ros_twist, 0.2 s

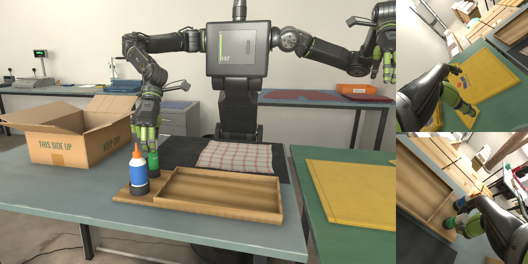R 625 -187 104, -2 -3 -100, 99 11 -3, 23, tips 15 27 124, 24 64 126, 6 65 125, -10 43 56, -22 42 51. L 372 476 292, 0 0 -100, -100 0 0, 96, tips 15 12 123, 23 -106 124, 6 -106 125, -10 -40 67, -22 -39 60. Base. Camera 1274 119 373, -92 -23 -31, -24 97 -1

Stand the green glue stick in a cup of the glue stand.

right_twist: {linear: {x: 0.001, y: -0.003, z: -0.024}, angular: {x: 0.00, y: 0.00, z: 0.00}}
right_gripper: {position: 0.008}
right_thumb: {thumb_x: 0.000, thumb_y: 0.000, thumb_z: 0.000}
right_index: {index_x: 0.000, index_y: 0.000, index_z: 0.000}
right_middle: {middle_x: 0.000, middle_y: 0.000, middle_z: 0.000}
right_ring: {ring_x: 0.000, ring_y: 0.000, ring_z: 0.000}
right_little: {little_x: 0.000, little_y: 0.000, little_z: 0.000}
left_twist: {linear: {x: 0.000, y: 0.000, z: 0.000}, angular: {x: 0.00, y: 0.00, z: 0.00}}
left_gripper: {position: 0.096}
left_thumb: {thumb_x: 0.000, thumb_y: 0.000, thumb_z: 0.000}
left_index: {index_x: 0.000, index_y: 0.000, index_z: 0.000}
left_middle: {middle_x: 0.000, middle_y: 0.000, middle_z: 0.000}
left_ring: {ring_x: 0.000, ring_y: 0.000, ring_z: 0.000}
left_little: {little_x: 0.000, little_y: 0.000, little_z: 0.000}
cmd_vel: {linear: {x: 0.000, y: 0.000}, angular: {z: 0.00}}
